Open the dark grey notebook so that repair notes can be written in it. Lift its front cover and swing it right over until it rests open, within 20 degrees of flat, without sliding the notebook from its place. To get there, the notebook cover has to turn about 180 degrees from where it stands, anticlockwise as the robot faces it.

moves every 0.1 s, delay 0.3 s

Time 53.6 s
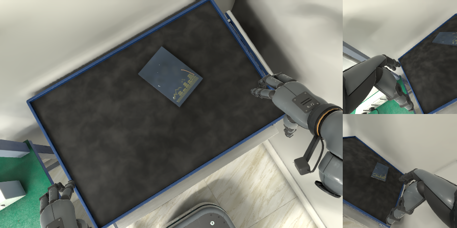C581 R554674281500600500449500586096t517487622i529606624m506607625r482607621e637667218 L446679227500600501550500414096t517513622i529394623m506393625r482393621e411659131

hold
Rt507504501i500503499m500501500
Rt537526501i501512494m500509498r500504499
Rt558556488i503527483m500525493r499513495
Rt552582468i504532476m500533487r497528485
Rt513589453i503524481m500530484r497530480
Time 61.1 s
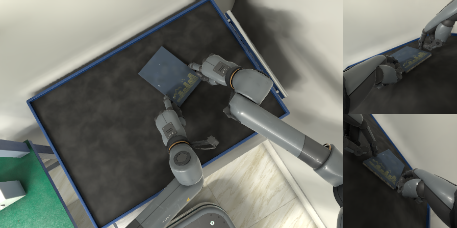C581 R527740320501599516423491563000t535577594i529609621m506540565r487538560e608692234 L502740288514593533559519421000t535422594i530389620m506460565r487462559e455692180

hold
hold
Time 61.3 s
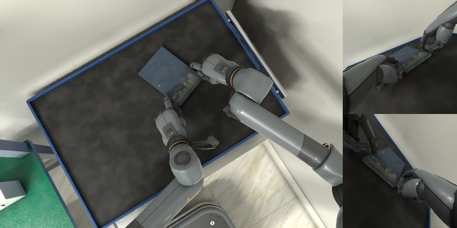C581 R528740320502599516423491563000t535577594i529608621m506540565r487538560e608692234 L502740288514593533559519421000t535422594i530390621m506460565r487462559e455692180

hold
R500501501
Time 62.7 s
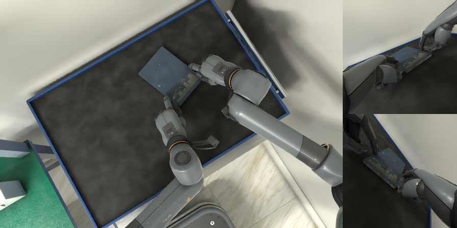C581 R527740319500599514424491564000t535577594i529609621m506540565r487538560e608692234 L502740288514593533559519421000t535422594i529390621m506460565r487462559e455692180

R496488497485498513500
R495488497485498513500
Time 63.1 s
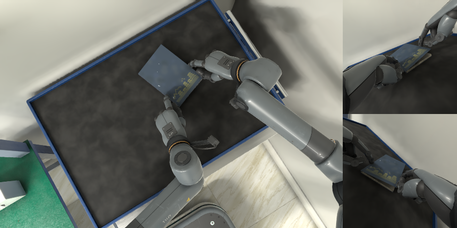C581 R526735318483598495425491566000t535577594i530611620m506540565r487538560e607691235 L502740288514593533559519421000t535422594i529390621m506460565r487462559e455692180

hold
R499500501
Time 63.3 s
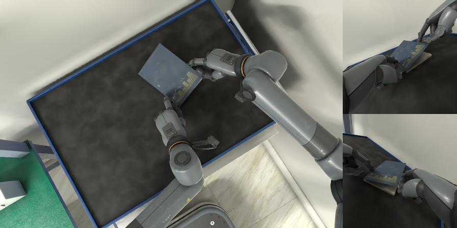C581 R525733317475596484425491566000t535577594i530611620m506540565r487538560e606691236 L502740288514593533559519421000t535422594i530390620m506460565r487462559e455692179

Ri500499501 L500506500
R499500501499500501500 L500505500
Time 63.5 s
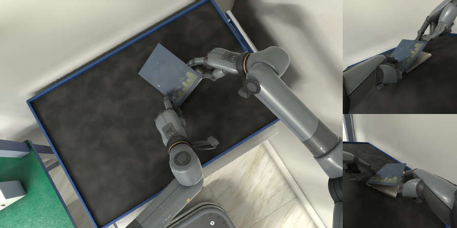C581 R525732317473594481425491566000t535577594i530611620m506540565r487538560e605691237 L502740288514593533559519421000t535422594i530390620m506460565r487462559e455692179

R499498500496497505500 L499500500498500498500
R496494498492493510500 L498494499499500497500
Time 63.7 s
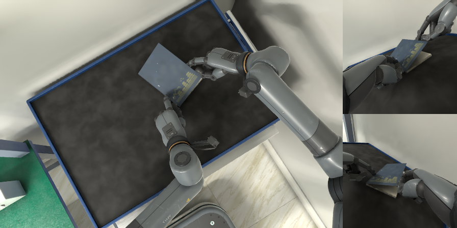C581 R525732317473594481425491566000t535577594i530611620m506540565r487538560e605691237 L502740288514593533559519421000t535422594i530390620m506460565r487462559e455692179

R491489492492491512500 L496487496503501496500
R488485487495490510500 L493480492506501494500i500499500
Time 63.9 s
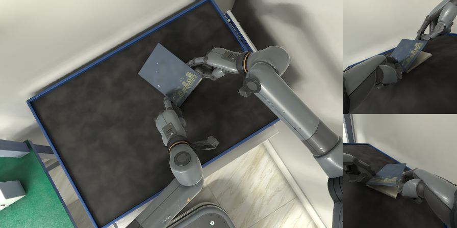C581 R524732317470593478424491565000t535577594i530610621m506540565r487538560e604691237 L502740288514593533559519422000t535422594i529391621m506460565r487462559e455692179

R483482481499491507500 L491473489507500493500i501495498e476498486
R481481478501493504500 L490469488507500494500i501494498e477495487
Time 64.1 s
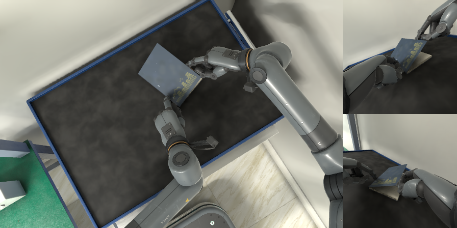C581 R523730315463588470421488561000t535577594i529610621m506540565r487538560e601691238 L501737288517592535559519422000t535422594i529396623m506460565r487462559e452692178

R481485476501496502500 L492472490506500495500e482496489
R483489478 L495477494504500497500
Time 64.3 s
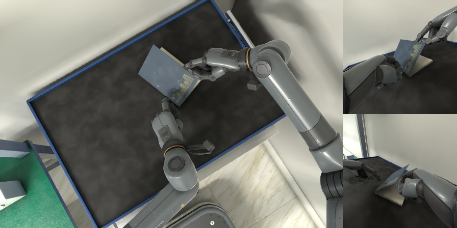C581 R519726312461586467418484555000t535577594i529610621m506540565r487538560e601692238 L500731286522589540560520423000t535422594i529394622m506460565r487462559e447692175

R485494480 L498485497
R485496482 L499492498
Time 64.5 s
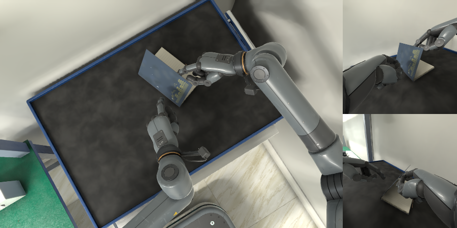C581 R514722306460585466416482552000t535577594i529610621m506540565r487538560e602692237 L498725283526586544561521424000t535422594i529391621m506460565r487462559e443691172

R487499485 L497498497
R490500488 L495502495
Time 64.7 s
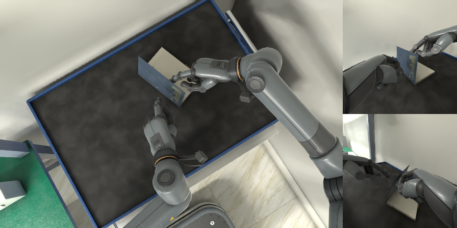C581 R510720302460585466416482552000t535577594i529610621m506540565r487538560e604693236 L497721283526585545561522424000t535422594i530390621m506460565r487462559e441691171

R496499495500500499500 L494505492499500499500
R502497502e502494502 L492507489
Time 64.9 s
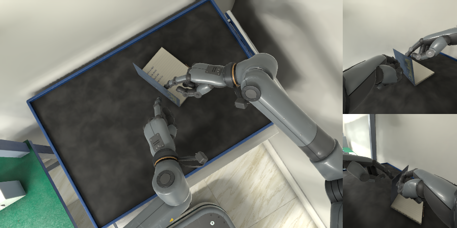C581 R508720298460585466417482552000t535577594i529610621m506540565r487538560e604693235 L497720282526585545561522424000t535422594i530390621m506460565r487462559e441691171

R508492508500502499500 L487510484498499499500
R512487511500505497500 L485514481496499499500
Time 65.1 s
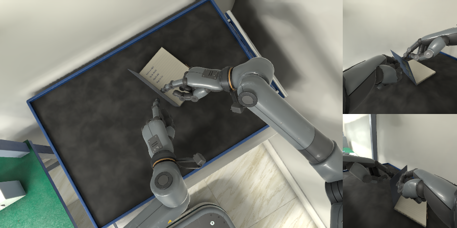C581 R506720297461585466416482552000t535577594i529610621m506540565r487538560e604693235 L495721280527585545561521424000t535422594i530390621m506460565r487462559e439691169

R514483512501507495500 L484517480495500500500e486501485
R515483512501508493500 L485519481494500501500e488499487
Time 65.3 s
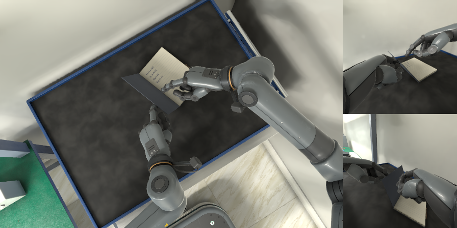C581 R508718298461586467417483553000t535577594i529610621m506540565r487538560e605691236 L493723277527586544562520424000t535422594i530390621m506460565r487462559e437692166

R515484512501508493500 L488520484493499501500e493501490
R513486511501507494500 L491520487493499501500e496501494
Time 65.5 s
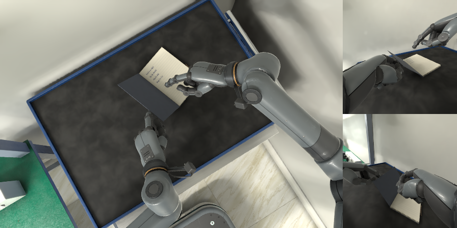C581 R511715301462587469419485557000t535577594i529610621m506540565r487538560e607689236 L489727273527587541562517423000t535422594i530390621m506460565r487462559e434693163

R510491508501505496500 L493519491493499502500
R507495505500504498500 L495515494494499502500
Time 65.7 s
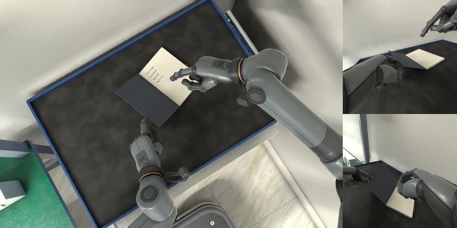C581 R514711304465589472422489562000t535577594i529610621m506540565r487538560e609685237 L486732269526589537562513423000t535422594i530390621m506460565r487462559e432693160

R503498502500502499500 L497511497496500501500
L499508498497500501500
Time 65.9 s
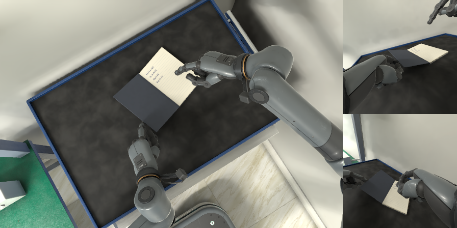C581 R517709306467591474425491565000t535577594i529610621m506540565r487538560e610684237 L484736267525591532563510423000t535422594i530390621m506460565r487462559e431693160

L500504499
L500501500
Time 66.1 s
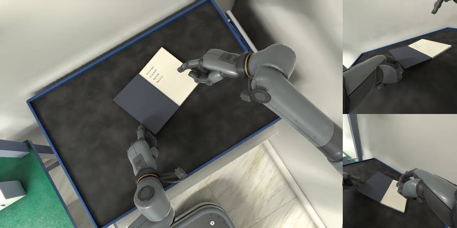C581 R518709307467591474426492567000t535577594i529610621m506540565r487538560e610683237 L484739266524593529563508423000t535422594i530390621m506460565r487462559e432694160

R500499500
hold
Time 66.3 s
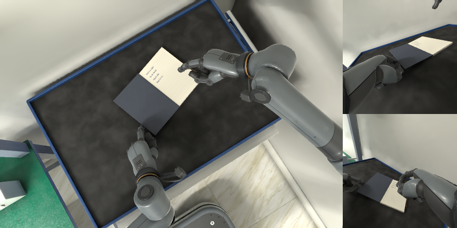C581 R518709307467591474426492566000t535577594i529610621m506540565r487538560e610683237 L483740265523593528563507423000t535422594i530390621m506460565r487462559e432694160

hold
hold
R500500499
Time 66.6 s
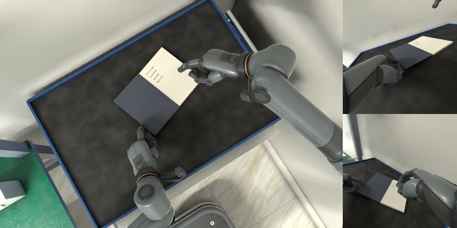C581 R518708307467591474426492566000t535577594i529610621m506540565r487538560e610683237 L483740266523593528563508423000t535422594i530390621m506460565r487462559e432694160

hold
R501499499
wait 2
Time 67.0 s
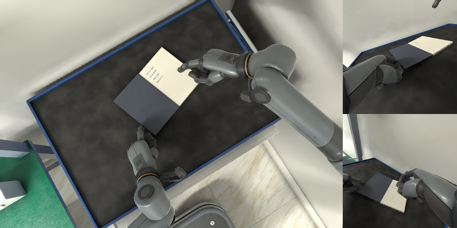C581 R518709306467591474426492566000t535577594i529610621m506540565r487538560e610683237 L483740266523593528563508423000t535422594i530390621m506460565r487462559e432694160

hold
L498499497
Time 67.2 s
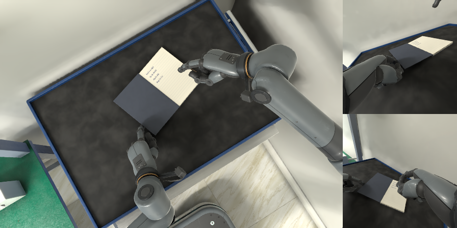C581 R518708306467591474426492566000t535577594i529610621m506540565r487538560e610683237 L483740266523593528563508423000t535422594i530390621m506460565r487462559e432694160

L496499494
L494495490499500501500
L493490488498500502500
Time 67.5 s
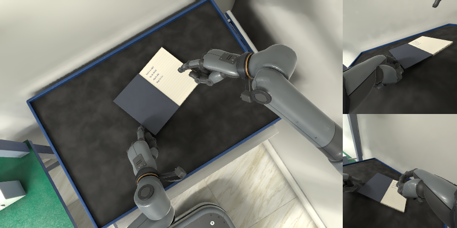C581 R518708306467591474426492566000t535577594i529610621m506540565r487538560e610683237 L483740265523593528563508423000t535422594i530390621m506460565r487462559e432694160

L497480485497500502500
L502471482496500503500e490484498
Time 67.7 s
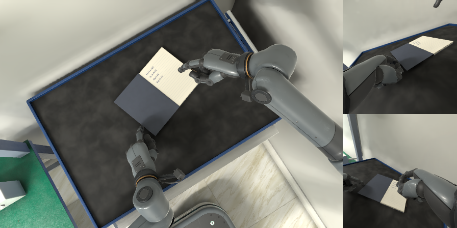C581 R518708306467591474426492566000t535577594i529610621m506540565r487538560e610683237 L482739263523593527563507423000t535422594i530390621m506460565r487462559e430693158

R500500500 L508464480496500503500e491481502
L511462479496500503500e494483504
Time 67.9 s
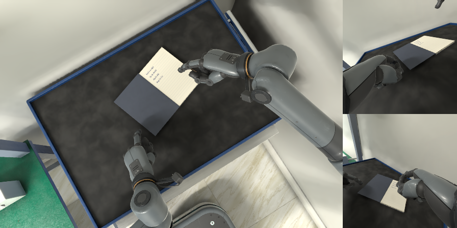C581 R518708306467591474426492566000t535577594i529610621m506540565r487538560e610683237 L481735260521594526563507422000t535422594i530390621m506460565r487462559e428692157

L512467481e497487504
L511475485498500502500
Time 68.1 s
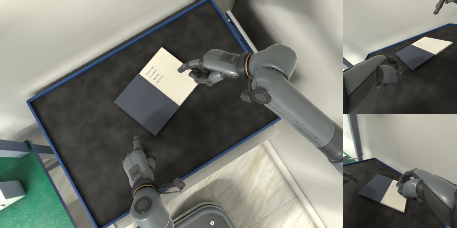C581 R518708306467591474426492566000t535577594i529610621m506540565r487538560e610683237 L482727255519595523563506422000t535422594i530390621m506460565r487462559e426687157

L506487491
L502496497
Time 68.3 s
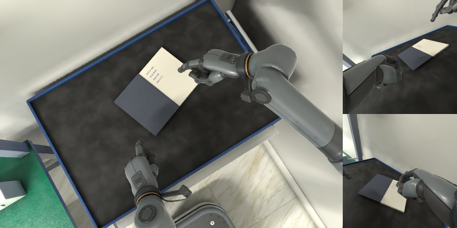C581 R518708306467591474426492566000t535577594i529610621m506540565r487538560e610683237 L485720251518596522563506422000t535422594i530390621m506460565r487462559e425685158

hold
hold
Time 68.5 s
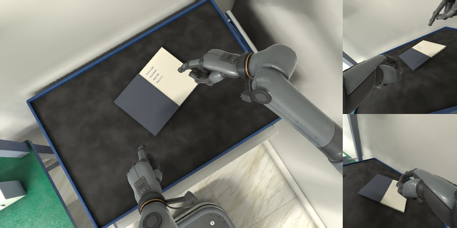C581 R518708306467591474426492566000t535577594i529610621m506540565r487538560e610683237 L486717248516596521563506422000t535422594i530390621m506460565r487462559e425683158

hold
hold
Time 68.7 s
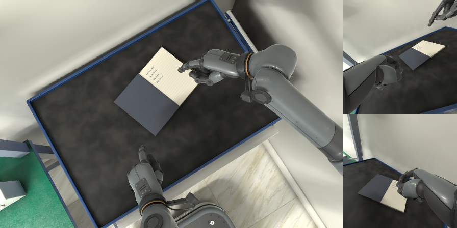C581 R518708306467591474426492566000t535577594i529610621m506540565r487538560e610683237 L486717248516597520563506422000t535422594i530390621m506460565r487462559e425683158

hold
hold
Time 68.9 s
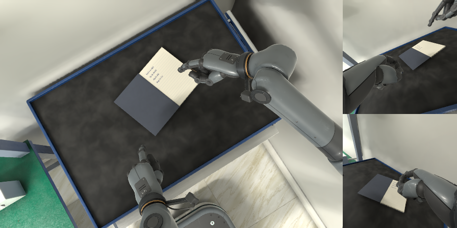C581 R518708306467591474426492566000t535577594i529610621m506540565r487538560e610683237 L486717248516597520562506422000t535422594i530390621m506460565r487462559e425683159

hold
hold
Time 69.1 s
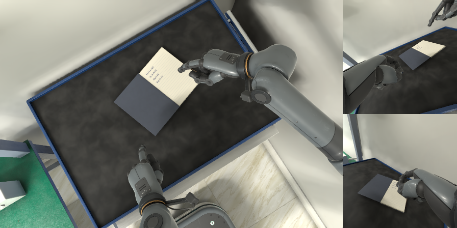C581 R518708306467591474426492566000t535577594i529610621m506540565r487538560e610683237 L486717248516597520562506422000t535422594i530390621m506460565r487462559e425683159

hold
hold
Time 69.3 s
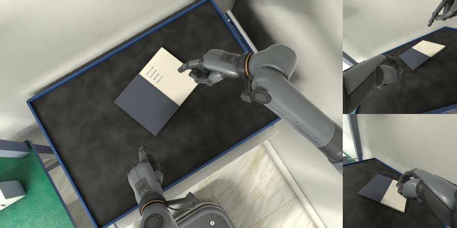C581 R518708306467591474426492566000t535577594i529610621m506540565r487538560e610683237 L486717249516597520562506422000t535422594i530390621m506460565r487462559e425683159

hold
hold
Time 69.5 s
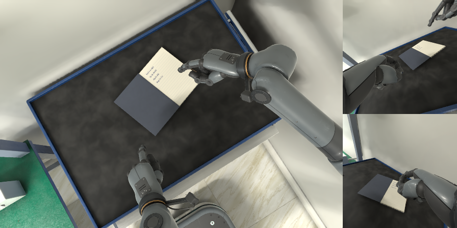C581 R518708306467591474426492566000t535577594i529610621m506540565r487538560e610683237 L486717249516597520562506422000t535422594i530390621m506460565r487462559e425683159

done
